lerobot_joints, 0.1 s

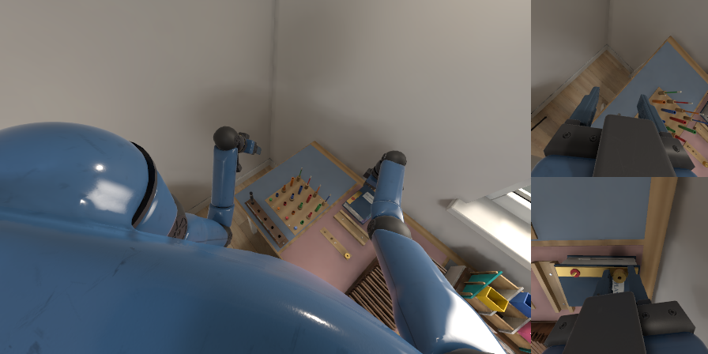R joints 2 41 48 0 -89 -76, 660 -237 832, 0 0 -100, 96 -28 0, 30. L joints 16 5 130 9 -102 -2, 511 301 1006, 56 0 -83, 12 -99 9, 70. Torso joints 685. Base. Camera 92 29 1595, 47 22 -86, 43 -90 0
{"right_j1.pos": 2.1, "right_j2.pos": 40.7, "right_j3.pos": 48.3, "right_j4.pos": 0.1, "right_j5.pos": -89.1, "right_j6.pos": -75.9, "right_grip.pos": 32, "left_j1.pos": 15.7, "left_j2.pos": 4.9, "left_j3.pos": 130.4, "left_j4.pos": 9.1, "left_j5.pos": -102.1, "left_j6.pos": -2.5, "left_grip.pos": 74, "t1.pos": 685.0, "forward.pos": 0.0, "left.pos": 0.0, "turn_left.pos": 0.0}

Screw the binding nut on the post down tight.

{"right_j1.pos": 2.1, "right_j2.pos": 40.7, "right_j3.pos": 48.2, "right_j4.pos": 0.0, "right_j5.pos": -89.1, "right_j6.pos": -75.7, "right_grip.pos": 15, "left_j1.pos": 15.7, "left_j2.pos": 4.9, "left_j3.pos": 130.4, "left_j4.pos": 9.1, "left_j5.pos": -102.1, "left_j6.pos": -2.5, "left_grip.pos": 74, "t1.pos": 685.0, "forward.pos": 0.0, "left.pos": 0.2, "turn_left.pos": 0.0}
